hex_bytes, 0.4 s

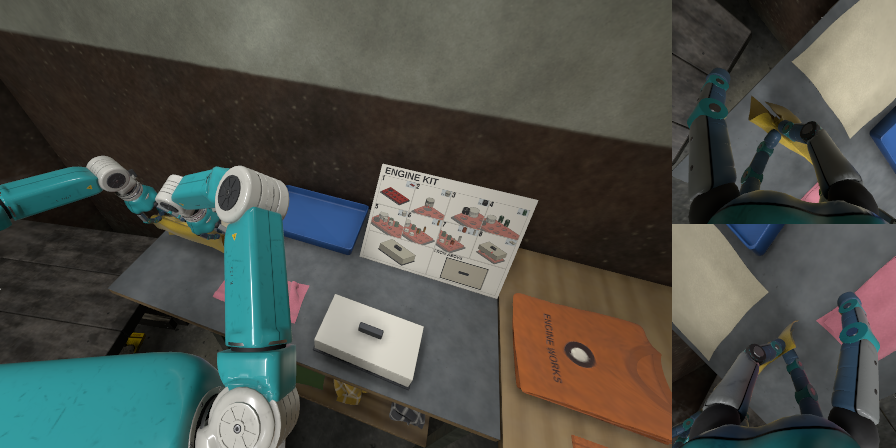R -325 668 590, 11 95 30, -34 32 -89, 0, tips 0 -7 125, 75 0 122, 0 6 127, -75 0 122. L -519 671 666, 11 94 31, 26 -33 91, 1, tips 0 0 121, 75 0 122, 0 -14 121, -76 0 122. Base. Camera 782, 2 72 69, 100 -3 0

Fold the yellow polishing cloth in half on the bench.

7FF9868D88838177FAFFF80080080080080080080080080080080080081F6788D178D7FC7FDFFF800800800800800800800800800800800800800800800
